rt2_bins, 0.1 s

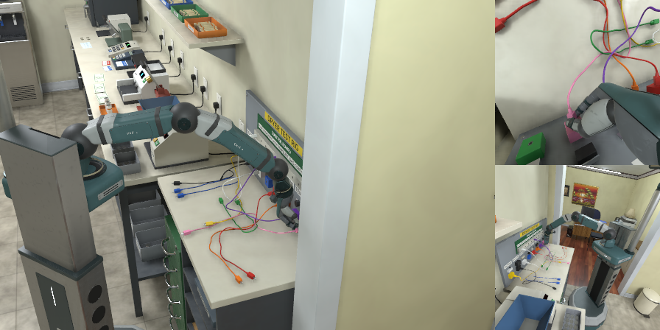R 429 -608 907, 1 -77 -64, 27 62 -74, 0, tips 20 40 123, 16 61 125, 6 45 63. Base. Camera -945 -1194 2007, 75 44 -50, 50 -86 0

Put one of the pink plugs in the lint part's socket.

0 128 128 128 128 128 128 255 128 128 128 128 128 128 128 128 128 128 128 128
